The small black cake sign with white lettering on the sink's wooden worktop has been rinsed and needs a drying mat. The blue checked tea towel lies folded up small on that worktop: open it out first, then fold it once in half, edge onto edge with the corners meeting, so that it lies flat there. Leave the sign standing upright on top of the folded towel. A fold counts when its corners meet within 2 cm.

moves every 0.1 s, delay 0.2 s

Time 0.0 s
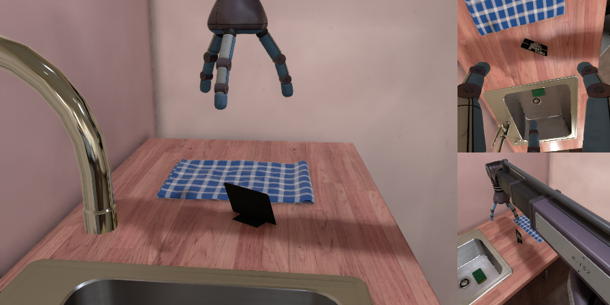C518 R502530426500600500566500424142t500418647i571541647m429541647e526469419

hold
R500500501501506500500t500506500i495497500m505497500
R500500502502515499500t500512500i490494500m510494500
R501500504504527498500t500511500i490494500m510494500
R501499506506538497500t500509499i491495499m509495499
R502499508508545497500t500506500i491495500m509495500
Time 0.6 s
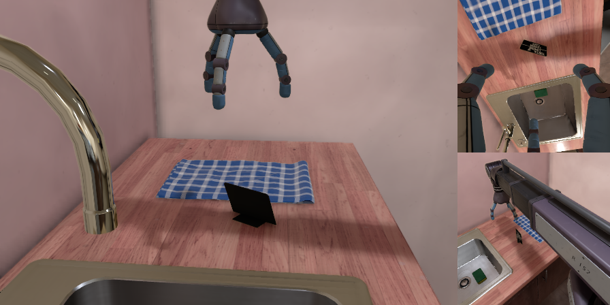C518 R502530427501600502554501416126t500429647i562536647m438536647e526469419

R502498508509549498500t500505500i490495500m510495500
R502498508510550499500t500506500i490494500m510494500
R502497508511550500500t500507500i490494500m510494500
R502497508512550501500t500508500i490494500m510494500
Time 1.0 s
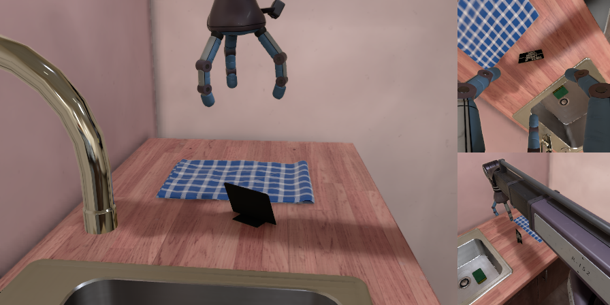C518 R503530429507599510502509400105t500436647i551530647m449530647e523469418

R502497507513550502500t500508500i490494500m510494500
R502496507513550504500t500508500i490494500m510494500
R502496508514549505500t500508500i490494500m510494500
R502495509515549506500t500509500i490494500m510494500
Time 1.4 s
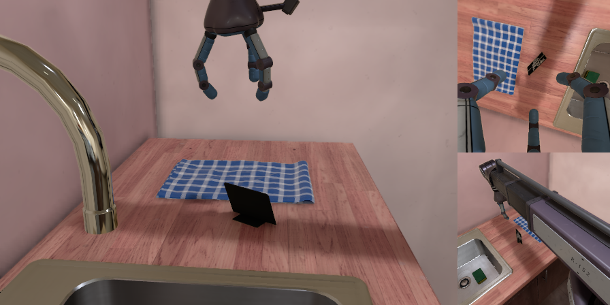C518 R504529432514597518447522418080t500446647i539523647m461523647e520469416

R501495508515548506500t500510500i495497500m505497500
R501494508516548507500t500512500i496498500m504498500
R501494508517548508500t500512500
R502494507516543508500t500502499i494497498m506497498
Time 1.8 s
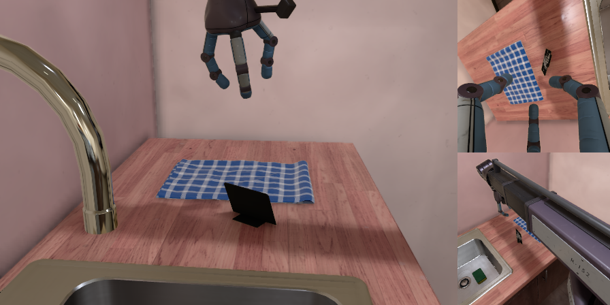C518 R505527435520595526411528465060t500458647i531518647m469518647e517469414

R502495506514536508500t500502500i499499500m501500500
R501496504510525506500t500502500i498499500m502499500
Rt500508499i495497499m505497499
Rt500502500i501501500m499500500
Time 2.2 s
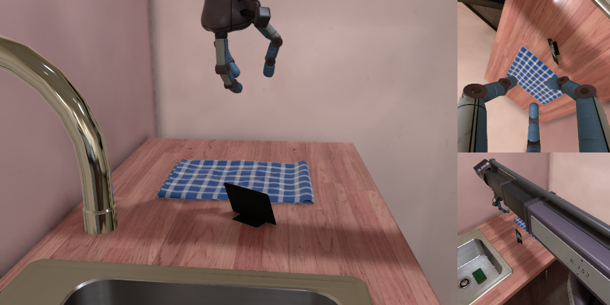C518 R506525438524592532403521512052t500463647i528516646m472517646e515469413

hold
Rt500498501m496502501
hold
R500500500
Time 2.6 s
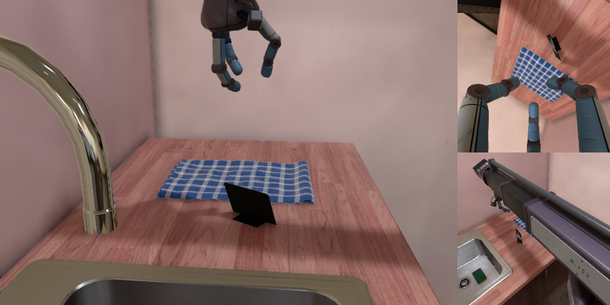C518 R506525438525591532404520517051t500465647i529517646m471517647e515469413

R500503500
R500508500e500508500
R500515500e500515500
R500521500e500521500
R500527500e501525501
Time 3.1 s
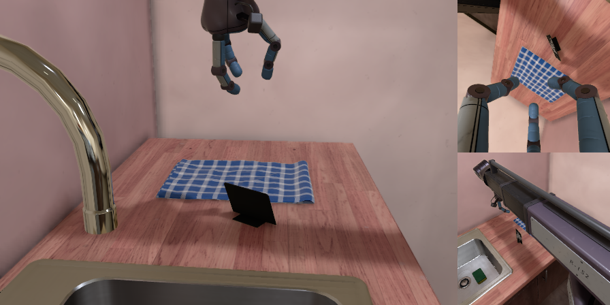C518 R506528438525591532403520517052t500465647i529517646m471517647e515471413

R500532500e502527502
R500534500e502528503
R500535500e502528502
R500533500e501528501
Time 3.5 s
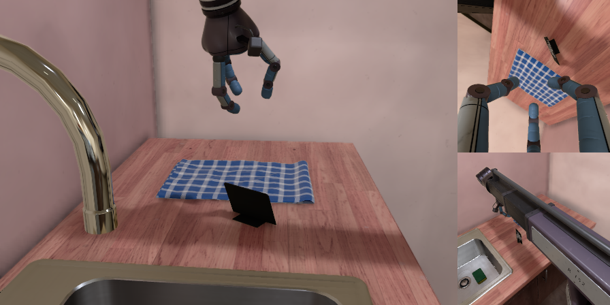C518 R506536438524592532403520516052t500465647i529517646m471517647e515480414

R500534500e501528501
R500533500e500528500
R500533500e500528500
R500533500e500528500
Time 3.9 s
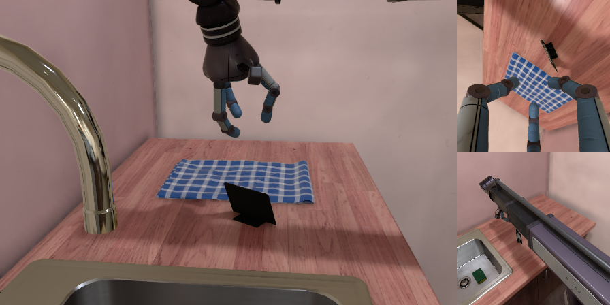C518 R506547438524592531403519516052t500465647i529517646m471517647e515490414

R500534499e500528500
R500533499e500528500
R500534500e500528500
R500534500e500528501
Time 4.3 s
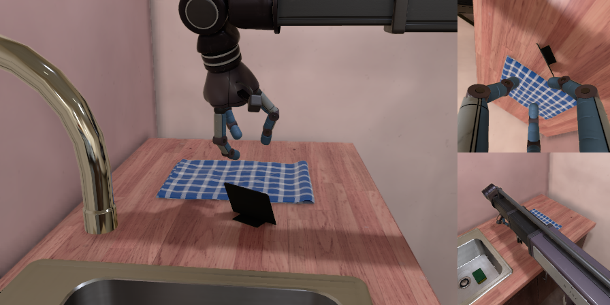C518 R506558438524592531403519516052t500465647i529517646m471517647e515500414

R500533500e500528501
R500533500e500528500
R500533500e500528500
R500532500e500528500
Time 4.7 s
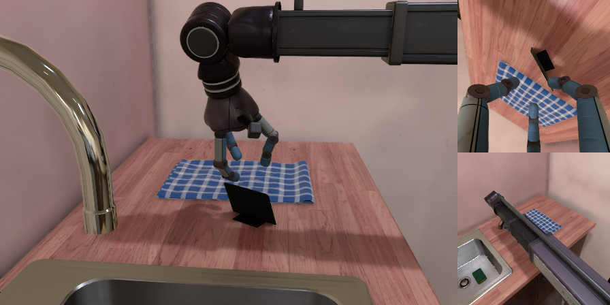C518 R506567438524592531403519516052t500465647i529517646m471517647e515510414

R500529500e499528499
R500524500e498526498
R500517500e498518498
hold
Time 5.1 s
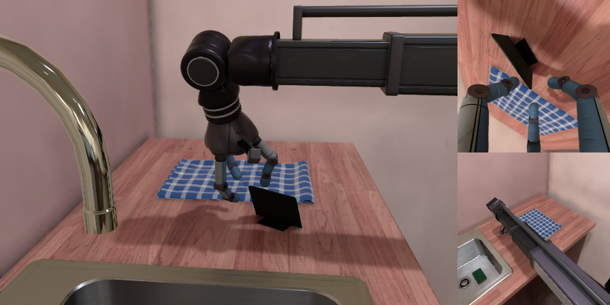C518 R506576438524592532403520516052t500465647i529517646m471517647e515520413

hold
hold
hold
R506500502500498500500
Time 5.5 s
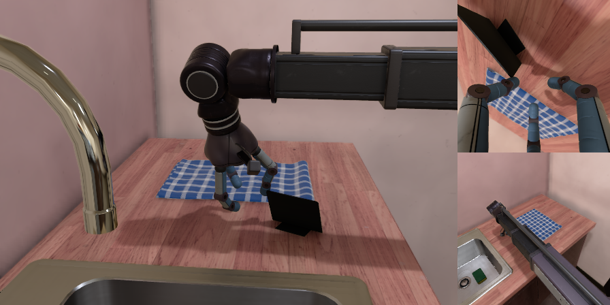C518 R506578438525591532403520517052t500465647i529517646m471517647e515522413

R512500503500496500500
R521500499500495500500
R526500493500495500500
R528500486500496500500
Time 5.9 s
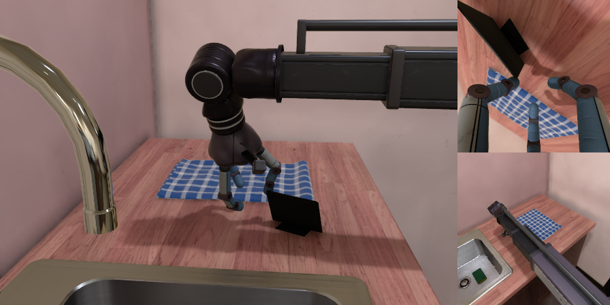C518 R509578439524591533403520513052t500465647i529517646m471517647e519522413

R528500482500497500500
R528500480
R527500480
R523500482
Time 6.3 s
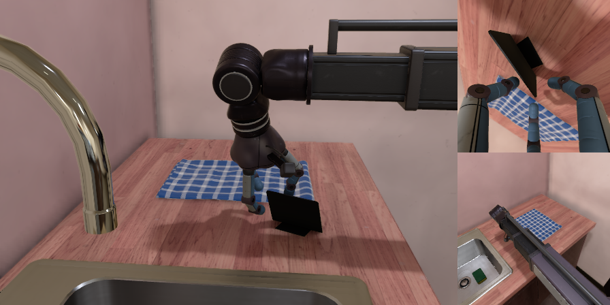C518 R520578432522591534402520509052t500465647i529517646m471517647e529522408

R518500485
R511500491
hold
hold
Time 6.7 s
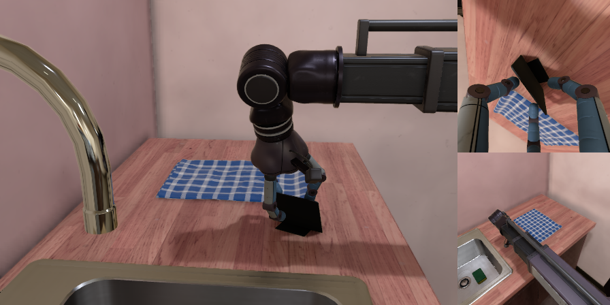C518 R525578427522591534402520509052t500465647i529517646m471517647e536522403

hold
Rt500504500i498499500m503498500
Rt500506500i496498500m505497500
Rt500506500
Rt500506500i496498500m505497500
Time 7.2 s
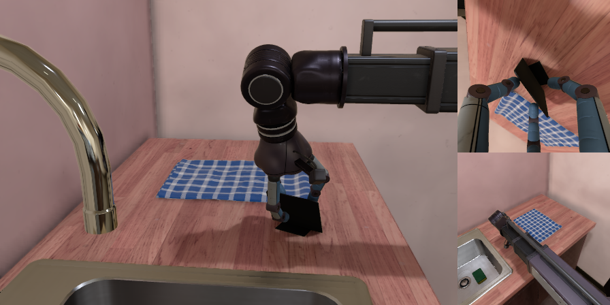C518 R526578427522591534403520509045t500470647i527516646m474515647e537522403

Rt500506500i496497500m505497500
Rt500506500m505497500
Rt500506500i496497500m505497500
Rt500506500i496498500m505497500
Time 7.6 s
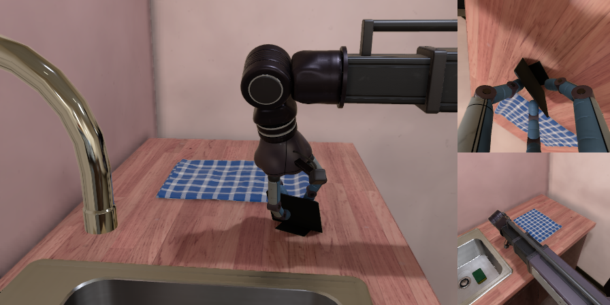C518 R525578427522591534403520509034t500476647i523513646m478512647e536522403

Rt500506500i496498501m505497500
Rt500506500i496498501m505497500
Rt500506500i496497500m505497500
Rt500506500i495497500m505497500
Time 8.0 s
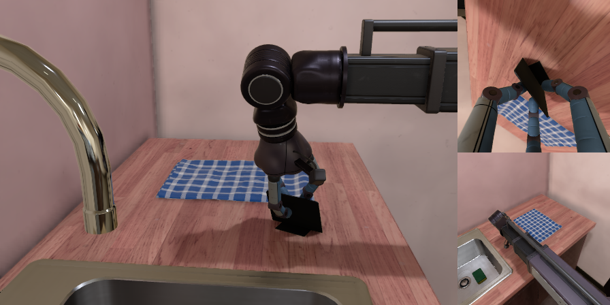C518 R526578427522591534403520509022t500483647i519511647m484509647e536522403

Rt500506500i494497500m505497500
Rt500506500i495497500m505497500
Rt500506499i494497499m505497499
Rt500505499i494497499m505497499
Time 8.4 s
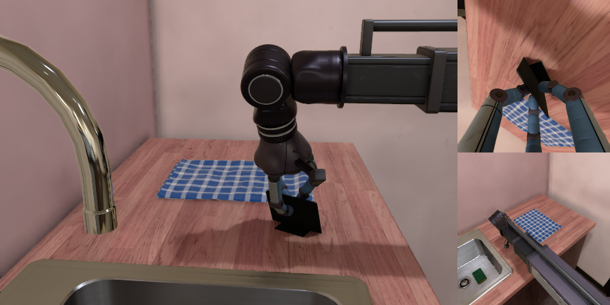C518 R526578427522591534403520509008t500491647i513508647m490506647e536522403

Ri495497500m505497500
Ri498498499m503499499
Rt500506497i493496495m507496495
Rt500510494i488493491m512493491
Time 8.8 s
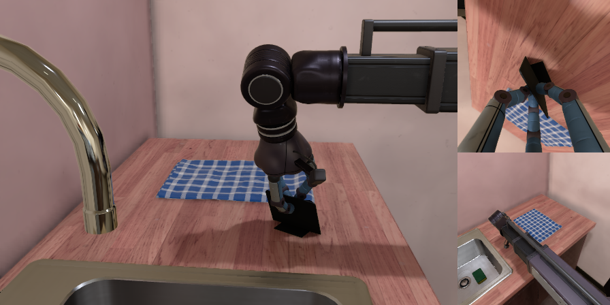C518 R525578427522591534403520509002t500493647i510506648m492504648e536522403

Rt500511493i487492491m514492490
Rt500511494i487492492
hold
hold
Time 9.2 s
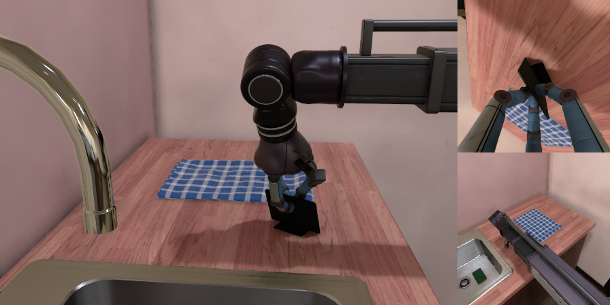C518 R525578427522591534403520509000t500495646i509505646m494504646e536522403

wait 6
R500498500
R500491500e500491500
R500482500e500482500
R500476500e500476500
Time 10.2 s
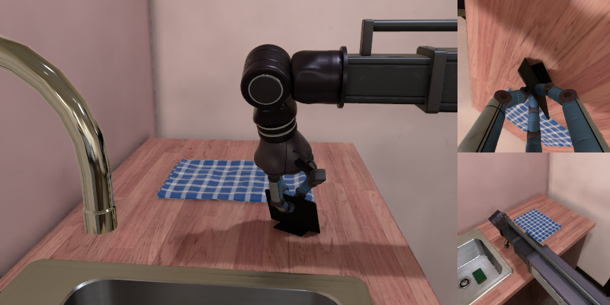C518 R525578427522591534403520509000t500495646i509506646m494504646e536521403

R500476500e500476500
R500482500e500482500
hold
hold
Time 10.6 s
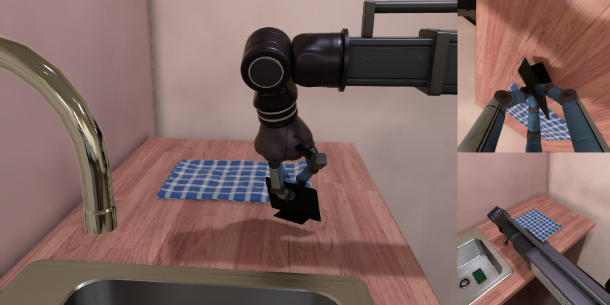C518 R526571427522591534403520509000t500495646i509506646m494504646e536514403

hold
hold
R489502505497493500500
R476504511494484499500
R460506518491474500500
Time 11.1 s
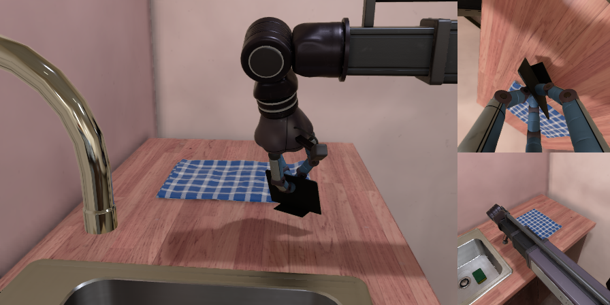C518 R525569428522592534402520508000t500495646i509506646m494504646e536513403

R449507523490466500500
R442507526490461501500
R439506528491459501500
R438505528492458502500
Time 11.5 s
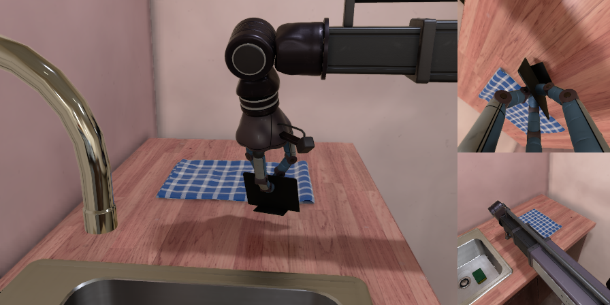C518 R509571435511595529406519471000t500495646i509506646m494504646e527513412

R439503528493457503500
R439501528495457504500
R439500529497457505500
R439499528499457506500
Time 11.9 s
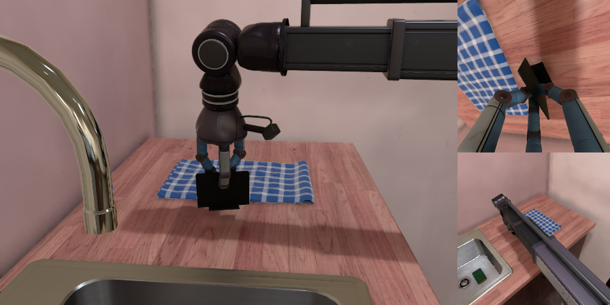C518 R488573444495598522432513428000t500495646i509506646m494504646e515513425

R439498528501457506500
R439497528502457507500
R439495528504457508500
R439494528505458509500
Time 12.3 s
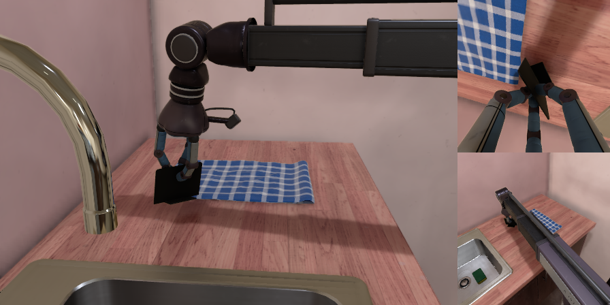C518 R469573453481597516468509406000t500495646i509506646m494504646e503513437

R441493527507459509500
R448493524507465508500
R459494519506472507500
R475496512504483505500
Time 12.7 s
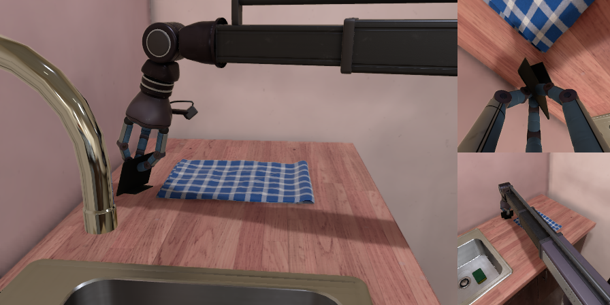C518 R448571463466594508516514402000t500495646i509506646m494504646e491513450

hold
hold
hold
R500500500
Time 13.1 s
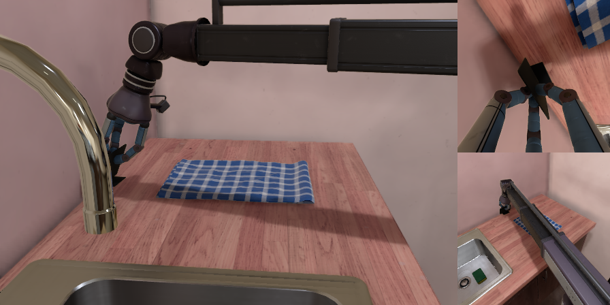C518 R440569467460592505534520408000t500495646i509506646m494504646e487513454

hold
R500502500
R500509500e500509500
R500517500e500518500
R500523500e500524500
R500523500e500524500
